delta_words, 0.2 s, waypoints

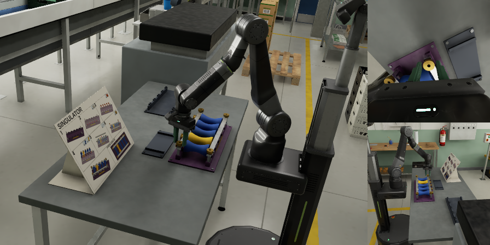R 60 821 1472, 0 100 0, -80 0 61, 36. Base. Camera 916, 4 44 90, 100 -9 0

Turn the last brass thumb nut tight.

R left 1 ccw 27 B500500500
